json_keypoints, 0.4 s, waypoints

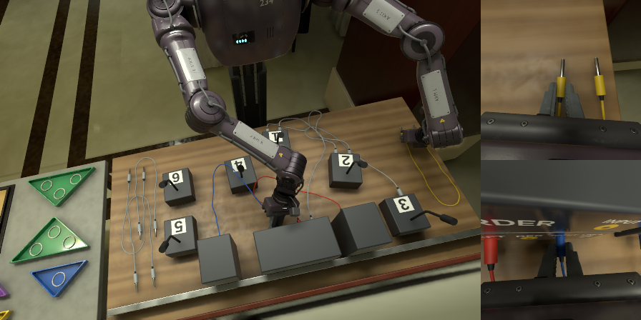R 590 -48 38, 48 -33 -81, 1 -93 38, 13. L 345 551 15, -49 8 -87, 17 98 0, 12. Base. Camera 803 -125 976, -47 1 -88, 19 98 -9
{"right": {"points": [531.8, -8.7, 135.6, 589.4, -33.2, 31.9, 589.6, -63.3, 44.2]}, "left": {"points": [403.7, 541.1, 119.4, 347.4, 566.8, 15.4, 341.8, 535.2, 15.5]}, "base": [0.0, 0.0, 0.000]}

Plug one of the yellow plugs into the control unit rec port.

{"right": {"points": [531.6, -9.5, 134.0, 591.9, -28.5, 29.8, 591.9, -68.0, 45.7]}, "left": {"points": [403.5, 539.1, 151.0, 347.1, 544.8, 44.8, 348.2, 524.6, 45.0]}, "base": [0.5, 0.0, 0.000]}
